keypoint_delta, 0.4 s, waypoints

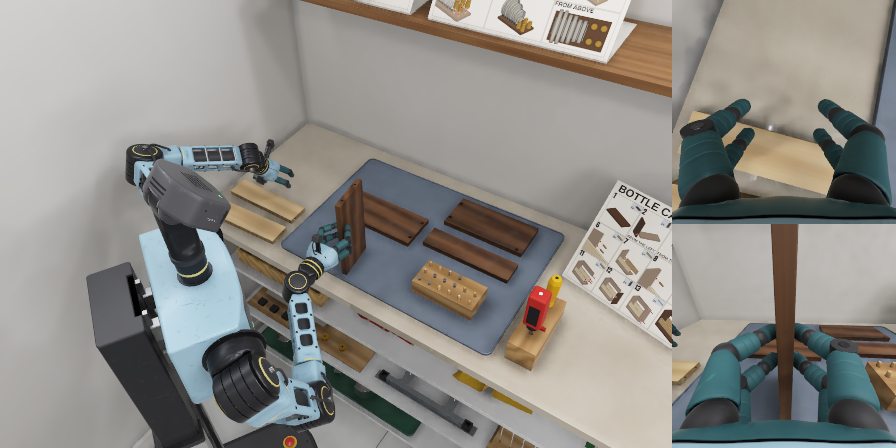R -71 1121 1092, 53 0 85, 85 0 -53, 9, tips 18 -12 130, 19 13 131, -19 13 131, -19 -12 131. L -287 1212 1443, 22 82 53, 93 0 -38, 70, tips 19 43 131, 19 -43 131, -19 -43 131, -19 43 131. Base. Camera 1291, -6 71 71, 100 8 0

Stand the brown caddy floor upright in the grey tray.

R499504500508499496495499504t500499500i500501500m500501500r500499500 L500500500504500498496500501t500500500i500500500m500500500r500500500 B500500500
